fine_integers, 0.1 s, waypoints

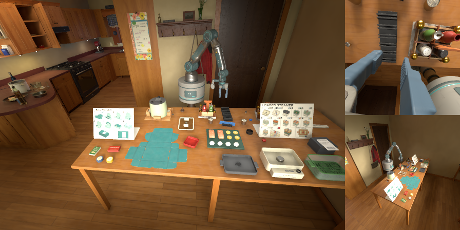R 306 340 990, 0 0 -100, -18 -98 0, 47. Base. Camera 1822 149 1730, -82 -19 -55, -19 98 -7
30615,34033,99012,-31265,2855,-39,4723,0,0,0

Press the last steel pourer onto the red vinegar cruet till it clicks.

30487,35342,98501,-31300,3001,-98,4723,0,20,-1
